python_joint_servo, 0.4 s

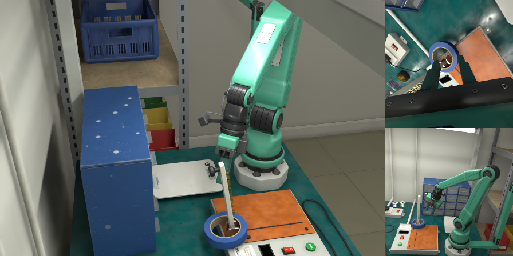R joints -47 -21 146 36 -103, 185 202 170, 22 24 -94, -46 -83 -32, 36. Camera 436 1078 864, -16 -84 -51, -98 19 0
arm.servo_j([-0.829, -0.365, 2.541, 0.632, -1.797])
arm.gripper.move(0.036)

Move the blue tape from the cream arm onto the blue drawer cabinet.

arm.servo_j([-0.839, -0.289, 2.559, 0.545, -1.946])
